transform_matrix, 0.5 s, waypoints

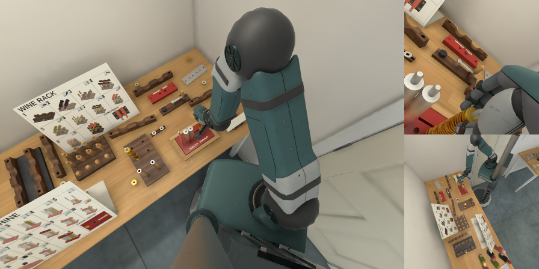R 337 308 158, 1 0 -100, 69 73 1, 16, tips 14 31 124, 24 61 125, 6 64 125. Base. Head 18 69. Camera -7 190 924, 34 11 -93, 31 -95 0
matrix: -0.728 0.686 0.011 0.337 0.686 0.728 -0.001 0.308 -0.009 0.007 -1.000 0.158; gripper: 0.016; thumb: 0.014 0.031 0.124; index: 0.024 0.061 0.125; middle: 0.006 0.064 0.125
base: 0.000 0.000 0.000
head: 0.313 1.201

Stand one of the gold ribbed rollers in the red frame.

matrix: -0.728 0.685 0.011 0.333 0.685 0.728 0.000 0.308 -0.008 0.007 -1.000 0.153; gripper: 0.001; thumb: 0.015 0.047 0.119; index: 0.023 0.055 0.123; middle: 0.006 0.053 0.121
head: 0.310 1.199
